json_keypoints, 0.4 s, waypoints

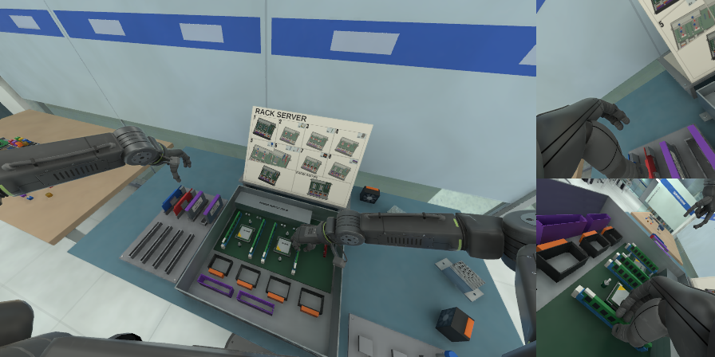R 387 -84 48, 0 0 -100, 26 97 1, 9, tips 13 27 105, 19 47 104, 5 50 104, -9 34 55, -18 33 50. L 544 331 216, 1 0 -100, -100 -1 -1, 58, tips 13 -4 105, 20 -75 105, 6 -74 105, -8 -34 56, -18 -33 50. Base. Camera 131 8 637, 69 5 -72, 8 -100 0
{"right": {"points": [386.1, -84.6, 167.7, 382.8, -98.0, 47.6, 390.2, -70.2, 47.8], "thumb": [12.6, 27.2, 104.6], "index": [18.9, 47.3, 104.0], "middle": [5.3, 49.8, 104.1], "ring": [-8.7, 33.7, 55.1], "little": [-18.1, 32.9, 49.7]}, "left": {"points": [543.8, 331.7, 336.3, 505.6, 331.1, 216.1, 583.2, 331.5, 216.5], "thumb": [12.6, -4.1, 104.6], "index": [20.1, -74.7, 105.4], "middle": [5.6, -74.0, 104.7], "ring": [-8.0, -33.6, 55.6], "little": [-18.2, -33.0, 49.8]}, "base": [0.0, 0.0, 0.000]}

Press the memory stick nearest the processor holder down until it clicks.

{"right": {"points": [388.7, -88.2, 175.7, 384.0, -106.3, 55.7, 393.7, -69.6, 55.7], "thumb": [11.8, 27.2, 104.7], "index": [22.0, 59.5, 107.1], "middle": [5.4, 55.7, 107.5], "ring": [-8.8, 33.9, 55.1], "little": [-17.9, 32.9, 49.7]}, "left": {"points": [544.9, 331.7, 336.2, 506.4, 331.3, 216.0, 584.3, 331.7, 216.3], "thumb": [12.7, -4.5, 104.6], "index": [20.1, -74.8, 105.4], "middle": [5.5, -74.2, 104.7], "ring": [-8.0, -33.6, 55.7], "little": [-17.9, -33.1, 49.9]}, "base": [0.0, -0.3, 0.000]}
